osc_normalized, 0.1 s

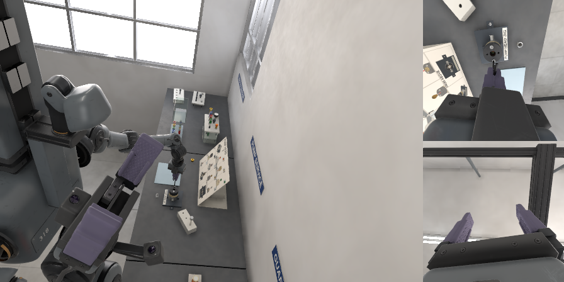R 411 -249 1189, 38 0 92, 3 100 -2, 94. L 293 694 179, 0 0 -100, -99 15 0, 4. Base. Camera 487 -424 1398, -2 79 -62, 97 16 17

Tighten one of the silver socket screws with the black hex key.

[0.000, 0.000, 0.000, 0.000, 0.000, 0.000, -1.00, 0.001, -0.003, 0.005, 0.005, 0.000, 0.328, 1.00, 0.000, 0.000, 0.000]
